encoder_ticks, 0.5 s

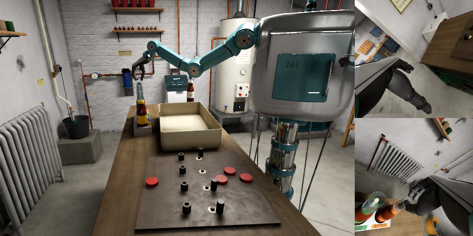R joints -22 51 98 69 15 -80 2, -19 -863 267, -5 -6 -100, 2 -100 6, 20, tips 14 30 124, 25 64 126, 6 65 125. L joints 64 38 -68 125 38 -97 73, 436 129 260, 0 0 -100, -100 0 0, 96, tips 15 12 123, 21 -106 124, 4 -106 125. Torso joints 473. Base. Camera 1066 -166 453, -87 -35 -34, -37 93 -1
1801,2625,3162,2834,2221,1142,2071,20,14,30,124,25,64,126,6,65,125,2781,2483,1280,3475,2482,942,2882,96,15,12,123,21,-106,124,4,-106,125,473,0,0,2048

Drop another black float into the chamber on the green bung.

1837,2559,3095,3090,2259,976,2099,30,15,25,124,24,69,126,6,70,125,2781,2483,1280,3475,2482,942,2882,96,15,12,123,21,-106,124,4,-106,125,473,0,0,2048
